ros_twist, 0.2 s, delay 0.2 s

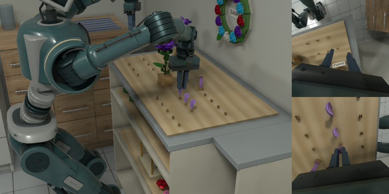R 471 -162 66, -7 0 -100, -100 6 7, 10. L 445 323 179, 1 -1 -100, 54 84 0, 41. Base. Camera -158 -1390 713, 32 83 -45, 93 -37 -2

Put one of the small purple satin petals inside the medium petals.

right_twist: {linear: {x: -0.002, y: 0.004, z: 0.119}, angular: {x: 0.00, y: 0.00, z: 0.13}}
right_gripper: {position: 0.008}
left_twist: {linear: {x: 0.000, y: 0.000, z: 0.000}, angular: {x: 0.00, y: 0.00, z: 0.00}}
left_gripper: {position: 0.041}
cmd_vel: {linear: {x: 0.000, y: 0.000}, angular: {z: 0.00}}
